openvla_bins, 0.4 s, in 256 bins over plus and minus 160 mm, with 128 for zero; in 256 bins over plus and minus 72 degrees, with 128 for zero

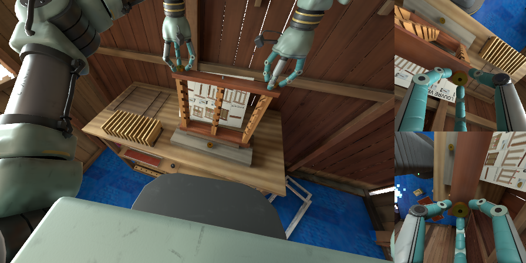R 258 -166 442, 0 61 79, 62 -62 48, 38, tips 0 -27 146, 23 14 147, -23 14 147. L -66 -253 506, 0 61 80, -74 53 -41, 38, tips 0 27 146, 24 -14 147, -23 -13 147. Base. Camera 668, 0 -61 -80

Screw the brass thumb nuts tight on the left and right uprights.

128 128 128 128 108 102 67 128 128 128 128 128 128 128 128 128 128 128 128 129 108 102 68 128 128 128 128 128 128 128 128 128 128 128 128
